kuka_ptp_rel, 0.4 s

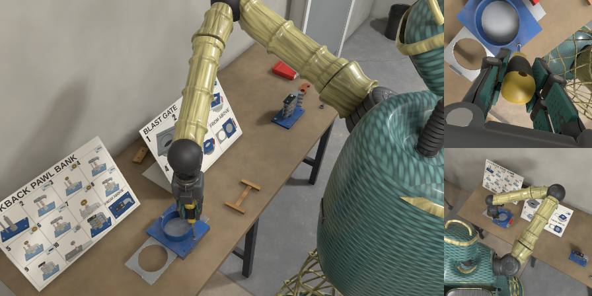R joints 112 37 61 129 -86 -68 -6, 541 -66 1093, 0 0 -100, -100 -6 0, 31. Torso joints 815. Base. Camera 377 542 2028, 8 -67 -74, -99 -12 0

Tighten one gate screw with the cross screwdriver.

PTP_REL {A1 0.49, A2 0.09, A3 -0.64, A4 0.01, A5 0.21, A6 0.80, A7 43.96}
GRIP(9.9)
